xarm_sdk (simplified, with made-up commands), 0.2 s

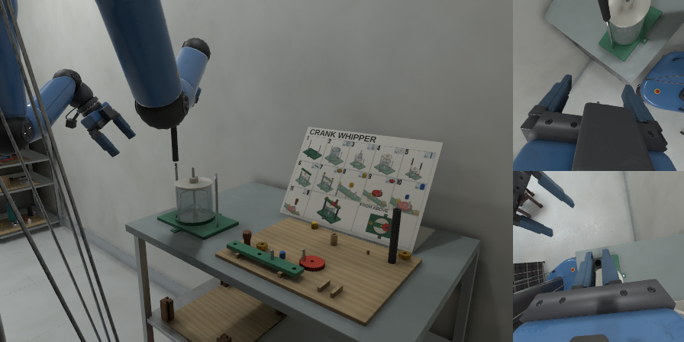R 489 197 305, 0 53 -85, 100 -1 0, 16. L 393 328 233, 50 -30 -81, -83 -44 -35, 94. Base. Camera -196 -710 453, 74 62 -27, 65 -76 0
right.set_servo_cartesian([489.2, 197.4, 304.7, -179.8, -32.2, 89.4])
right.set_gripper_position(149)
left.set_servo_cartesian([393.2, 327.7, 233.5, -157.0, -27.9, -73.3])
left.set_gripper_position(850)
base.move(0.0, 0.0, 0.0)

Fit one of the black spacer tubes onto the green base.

right.set_servo_cartesian([489.9, 197.9, 299.6, -179.9, -32.2, 89.5])
right.set_gripper_position(0)
left.set_servo_cartesian([393.0, 327.8, 233.5, -156.9, -27.9, -73.3])
base.move(-0.1, 0.2, 0.0)
